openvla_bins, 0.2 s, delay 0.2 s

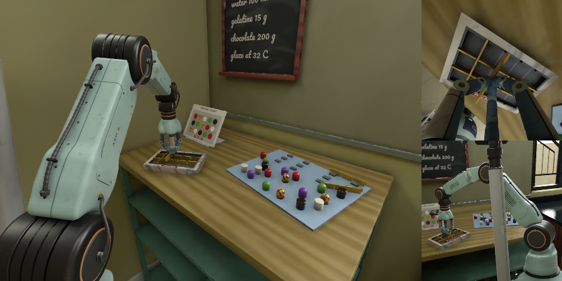R -164 46 923, 2 92 40, 97 9 -24, 0, tips 0 -10 147, 6 4 146, -6 4 146. Base. Camera 454, -3 -92 -39

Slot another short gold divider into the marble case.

128 132 129 128 128 128 0 128 128 128 128 128 128 128 128 128 128 128 128
